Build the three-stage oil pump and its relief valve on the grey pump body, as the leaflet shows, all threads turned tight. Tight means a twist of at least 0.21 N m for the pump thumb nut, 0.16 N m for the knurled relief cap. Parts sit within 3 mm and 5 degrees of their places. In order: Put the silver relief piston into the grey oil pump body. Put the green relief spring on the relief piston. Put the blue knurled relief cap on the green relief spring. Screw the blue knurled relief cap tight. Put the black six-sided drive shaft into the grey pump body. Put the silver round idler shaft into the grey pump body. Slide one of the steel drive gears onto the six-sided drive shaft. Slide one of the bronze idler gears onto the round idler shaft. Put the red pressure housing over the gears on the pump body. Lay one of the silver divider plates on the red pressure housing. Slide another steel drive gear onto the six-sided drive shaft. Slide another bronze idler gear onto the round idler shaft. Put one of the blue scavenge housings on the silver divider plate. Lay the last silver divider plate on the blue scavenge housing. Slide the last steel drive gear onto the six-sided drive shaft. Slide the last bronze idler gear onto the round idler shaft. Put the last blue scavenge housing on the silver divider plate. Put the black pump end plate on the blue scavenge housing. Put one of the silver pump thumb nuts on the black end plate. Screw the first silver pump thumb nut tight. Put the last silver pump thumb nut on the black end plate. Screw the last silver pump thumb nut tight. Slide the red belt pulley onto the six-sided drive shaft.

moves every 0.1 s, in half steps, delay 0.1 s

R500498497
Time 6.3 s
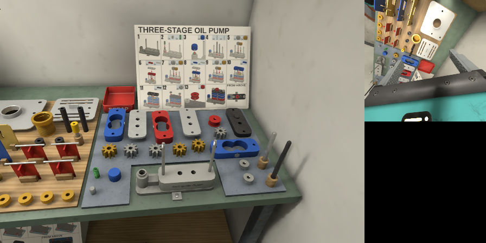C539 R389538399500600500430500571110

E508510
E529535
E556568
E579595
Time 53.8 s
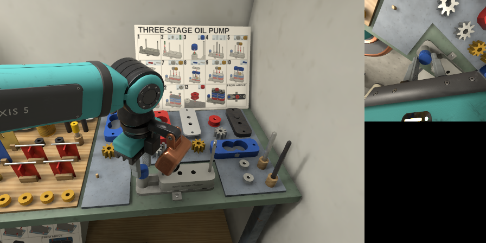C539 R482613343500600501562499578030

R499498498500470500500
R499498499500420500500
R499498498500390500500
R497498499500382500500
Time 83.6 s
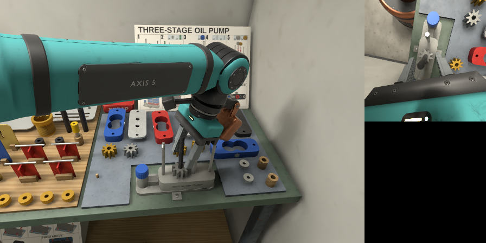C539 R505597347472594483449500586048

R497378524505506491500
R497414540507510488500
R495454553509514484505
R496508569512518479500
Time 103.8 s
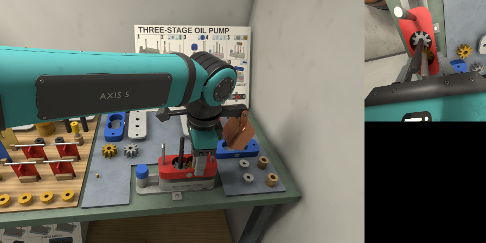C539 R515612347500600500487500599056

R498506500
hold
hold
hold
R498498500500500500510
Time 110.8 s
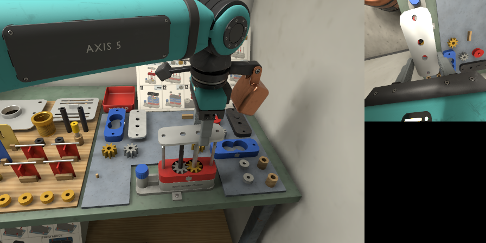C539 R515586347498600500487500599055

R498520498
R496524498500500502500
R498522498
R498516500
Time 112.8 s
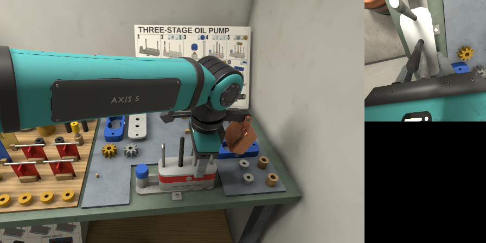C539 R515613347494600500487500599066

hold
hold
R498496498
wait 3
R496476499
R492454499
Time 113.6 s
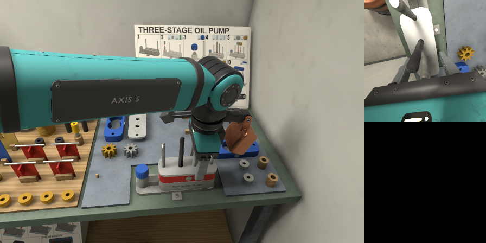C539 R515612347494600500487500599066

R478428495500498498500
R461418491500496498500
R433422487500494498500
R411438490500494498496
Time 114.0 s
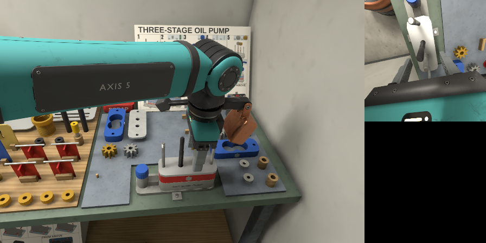C539 R509599346495600500485500599066

R387464502500492498500
R374486517501490496493
R371510545501488496500
R375526570501488496500
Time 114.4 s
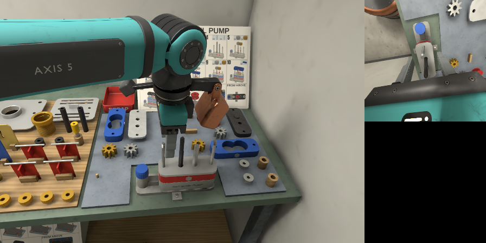C539 R491595347497600500481500598055

R394546590501488496500
R415558596501490496500
R441570582502492499500
R463576563
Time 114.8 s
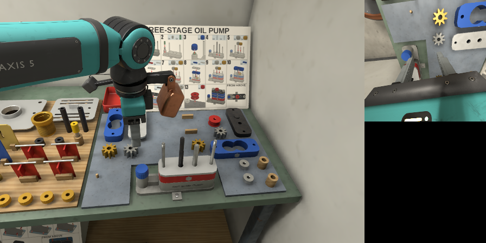C539 R473603363500600499474501597055

R482568536502498501500
R491552516
R496528505
hold
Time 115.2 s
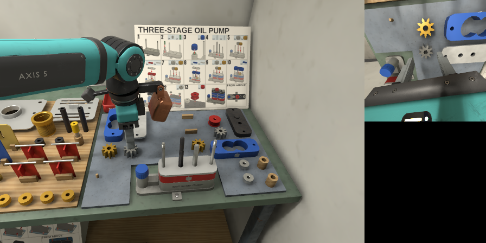C539 R470614369500600499472501596055

hold
hold
R501508498
R501520498
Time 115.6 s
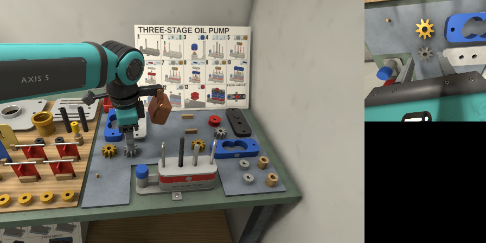C539 R470616369500600500472500596055

R501532498
R499536498
R499530498
R498522499
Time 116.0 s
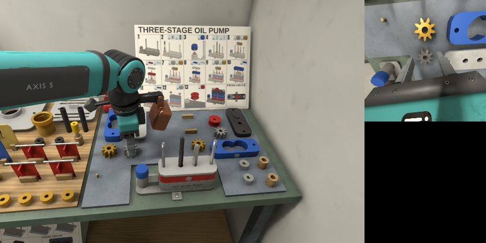C539 R470622369500600500472500596055

hold
hold
hold
R501498498500498500476
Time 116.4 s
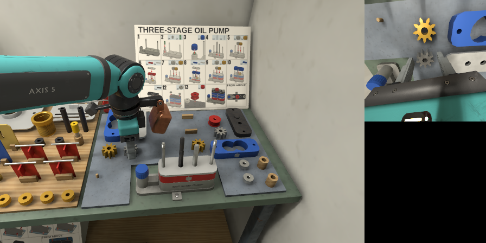C539 R470623369500600500472500596055

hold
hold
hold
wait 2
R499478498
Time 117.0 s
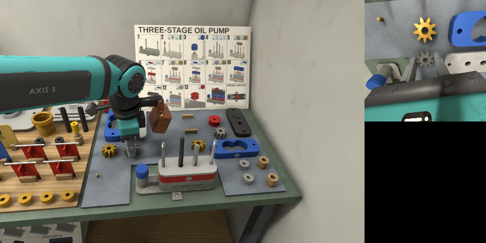C539 R470623369500600500472500596040

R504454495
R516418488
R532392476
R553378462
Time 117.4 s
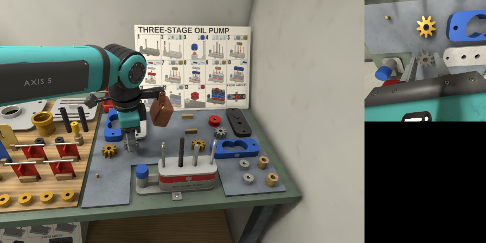C539 R473609367500600500472500596035

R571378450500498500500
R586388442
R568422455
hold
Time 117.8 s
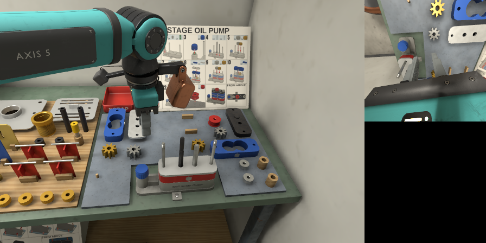C539 R485592359500600501471499596031

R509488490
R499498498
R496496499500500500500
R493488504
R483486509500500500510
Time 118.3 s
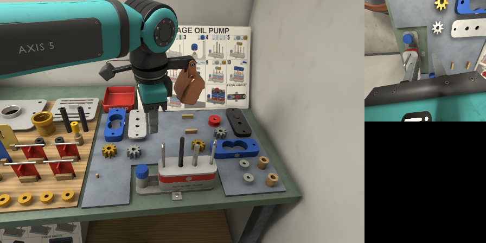C539 R487591358500600500471500596031

R464506522
R448536532500502500520
R440568540
R440588538500502500500
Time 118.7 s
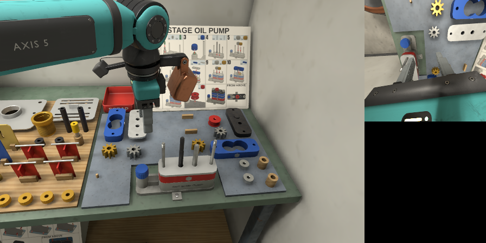C539 R480594363500600500471500596055

R452596529
R467590519
R483572509
R491548504
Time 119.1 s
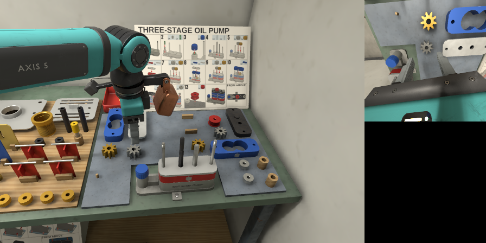C539 R473610368500600500472500596055

R496524499
hold
hold
hold
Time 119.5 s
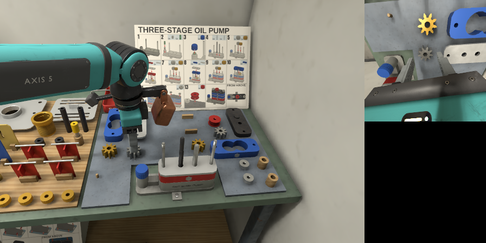C539 R472615368500600500472500596055

R500508500
R500520500
R500532500500502500500
R501534498
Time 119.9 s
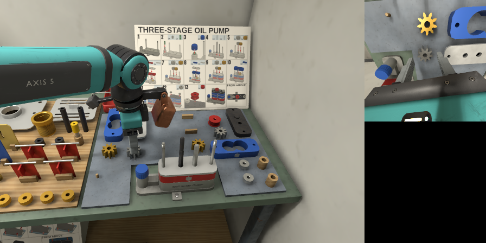C539 R472618368500600500472500596055

R501530498
R501522498
R499512498
hold
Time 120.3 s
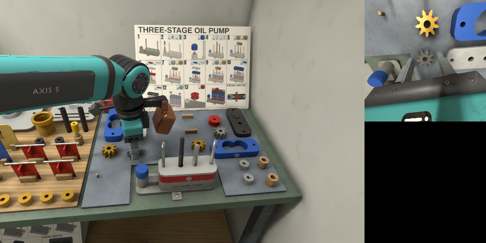C539 R472623368500600500473500596055

hold
hold
R500498500501500498477
hold
hold
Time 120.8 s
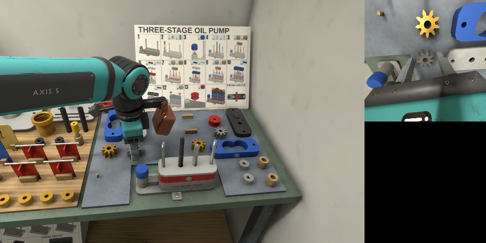C539 R472623368500600500473500596040

hold
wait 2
R499476498
R501452496
R509416490
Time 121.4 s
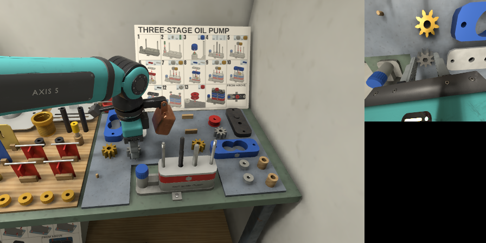C539 R472622368500600500473500596040

R521392483
R539378472500498500500
R555376460
R573384448
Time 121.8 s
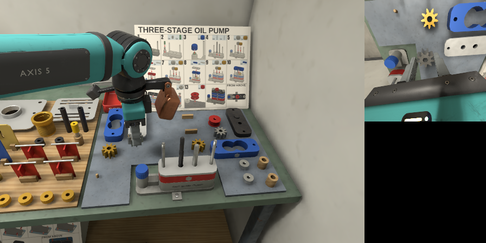C539 R477603365501600500472500596040

R589392438500498500500
R599404433
R600416431
R587442439498498499500
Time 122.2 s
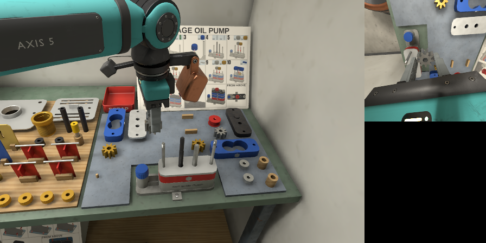C539 R493585355500600501471499596040

R572468449
R548498466
R527516481
R509518492
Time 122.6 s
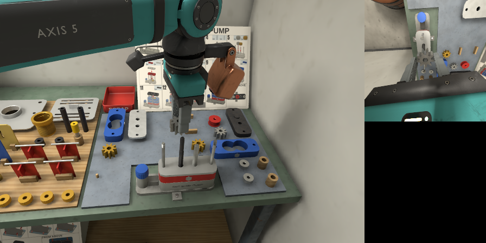C539 R505580346500600500470500596040

hold
hold
hold
R498506499
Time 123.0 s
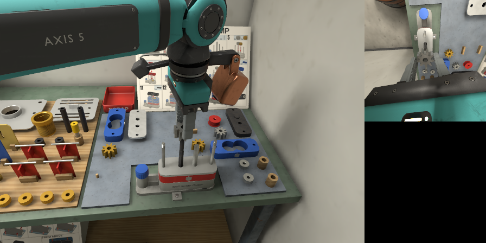C539 R505582346500600500470500595040

R499514497
R499524497
R498530499
R498540499
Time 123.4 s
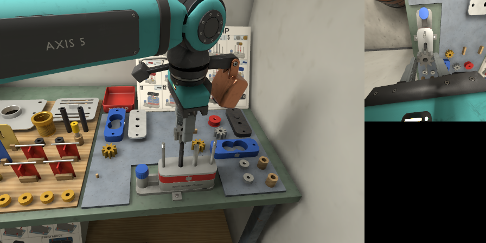C539 R505585346500600500470500595040

R498546499
R498542499
R498532499
R498530499
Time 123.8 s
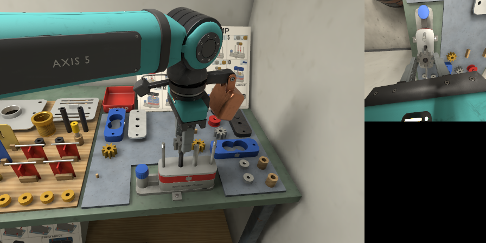C539 R506593346500600500470500595040

R498536499
R498548499
R498556499
R499550497
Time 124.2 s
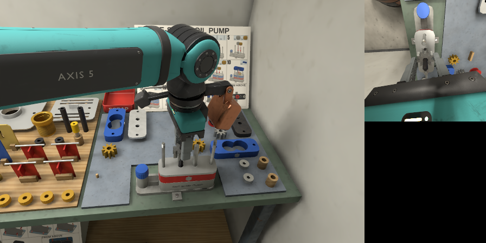C539 R505602346500600500470500595040

R499536497
R498518499
R498506499
hold
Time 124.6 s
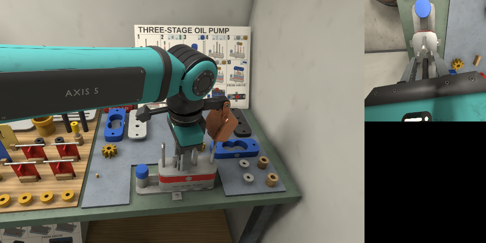C539 R505607346500600500470500595040

hold
R498498499500500500511
hold
hold
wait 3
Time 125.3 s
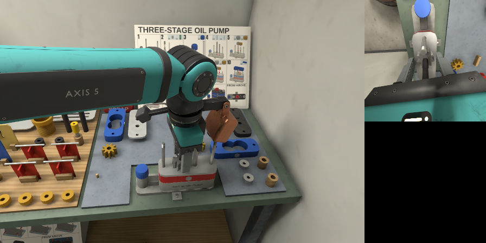C539 R505607346500600500470500595051

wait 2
R498478499
R498454499
R501418503
R503396509500502500500
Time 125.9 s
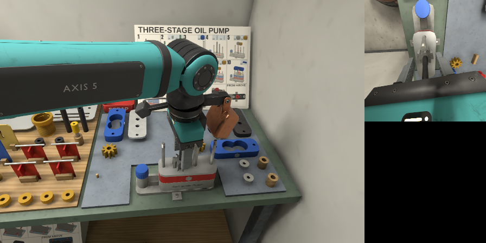C539 R506601346500600500470500596051

R509392524500506500500
R515408538500510500500
R523446557500514500500
R530486571500516500503
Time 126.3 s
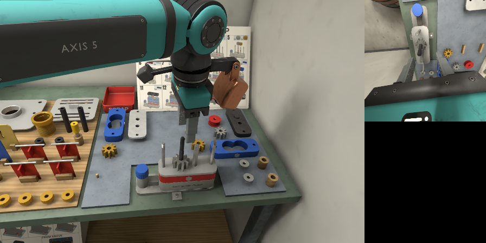C539 R509584354500600500477500597052

R537530584500518500500
R541562591500520500500
R539590589502520500500
R533604580502520500500
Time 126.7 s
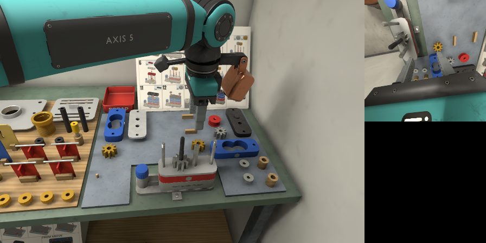C539 R515593368500600500487500599054

R524606560502514500500
R516598540500510500500
R507576519
R501554508
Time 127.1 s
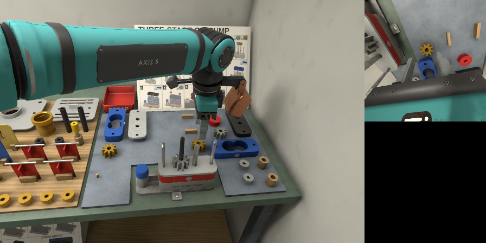C539 R519613377500600500494500600054

R500526502
hold
hold
R498498498
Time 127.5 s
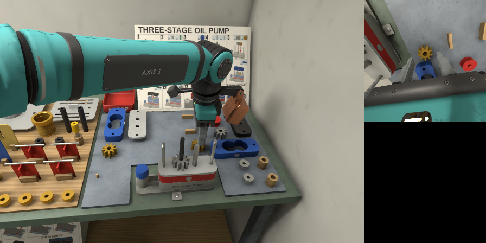C539 R519615377500600500494500600054

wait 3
R498508500
R498518500
R500530500
R500534498
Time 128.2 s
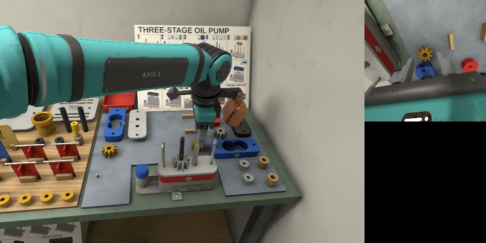C539 R519618377500600500494500600054

R498532498
R498522498
R498510500
hold
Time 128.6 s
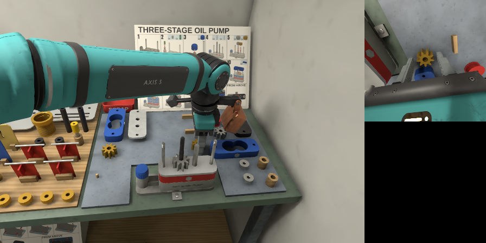C539 R519623377500600500494500600054

hold
R498498498500500500478
hold
hold
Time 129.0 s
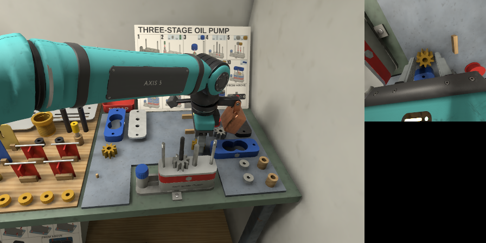C539 R519623377500600500494500600040

hold
hold
R498498500500500500492
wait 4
R500480498
R498458498
R496424492
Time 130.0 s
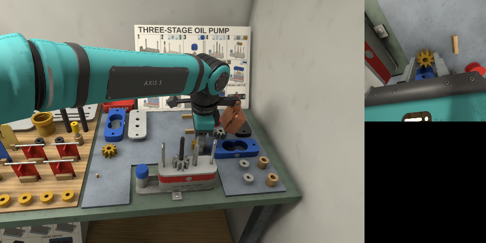C539 R519622377500600500494500600040

R495402482502496498500
R494390468500492498500
R491388453500490500500
R487396435500486500500
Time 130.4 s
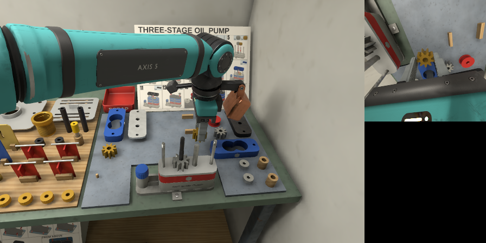C539 R518603372500600500490500600040

R486404420500482500500
R483416407500480500500
R482430404500478500500
R484456412498480500500
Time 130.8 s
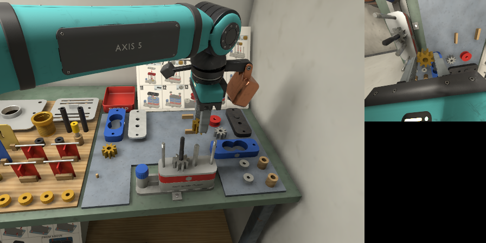C539 R516589359500600501481499598040

R487480428498484500500
R491504454498490500500
R494518476
R496514491500498500500
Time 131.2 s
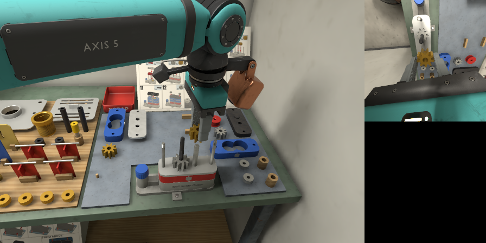C539 R514587348500600500472500596040

R497506497
hold
hold
R498504499
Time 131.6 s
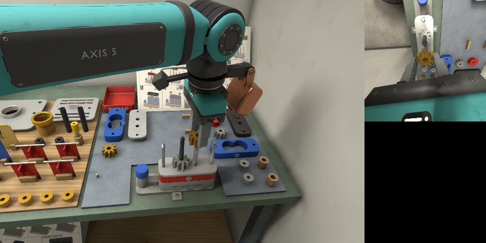C539 R514588347500600500471500596040

R498514499
R498522499
R498530499
R498540499
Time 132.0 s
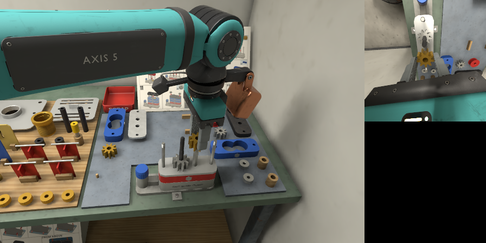C539 R514593347500600500471500596040

R498548499
R498544499
R496538499
R498532499
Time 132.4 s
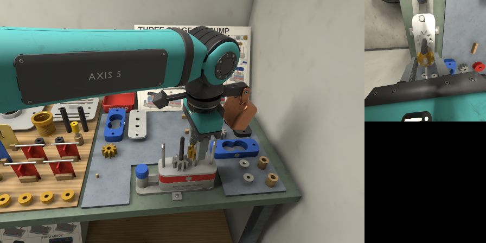C539 R514601347500600500471500596040

R498532499
R498528499
R498524499
hold
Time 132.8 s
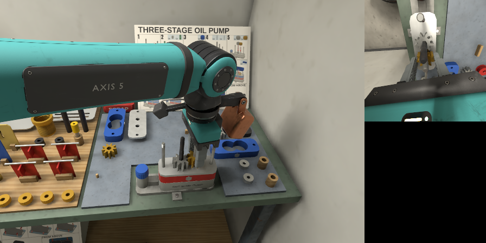C539 R514606347500600500471500596040

hold
R499498498
hold
hold
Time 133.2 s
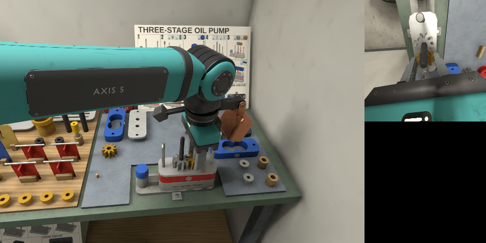C539 R514607347500600500471500596040

R498498499500498500511
hold
R498498499500500500500
hold
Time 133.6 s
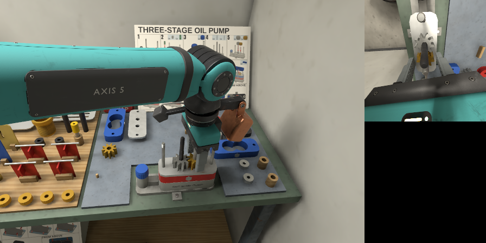C539 R514607347500600500470500596051

hold
hold
R498476499
R500452500500496500500
R505422506500482500500
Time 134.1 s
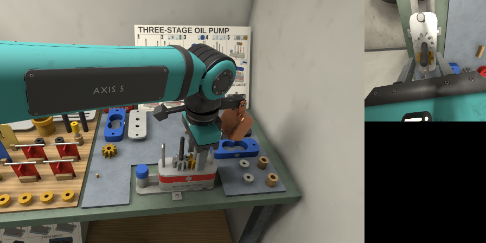C539 R514604347500600500470500596051

R512408510500464500500
R521414520500442500500
R527432524500426500500
R532458530500412500500
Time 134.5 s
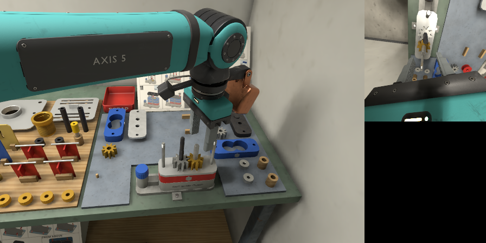C539 R517589350500600500443500582051

R536476532500402500500
R538490532500396500500
R540500535500392500505
R540508535500390500500
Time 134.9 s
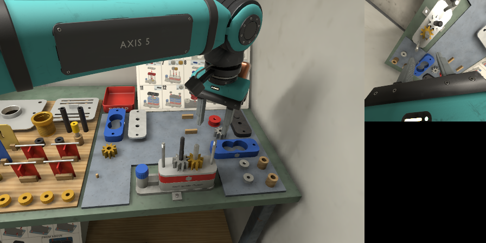C539 R525587357500600500403500525056

R540516537500390500509
R540520536500390500500
R542524536500388500503
R540526536500388500500
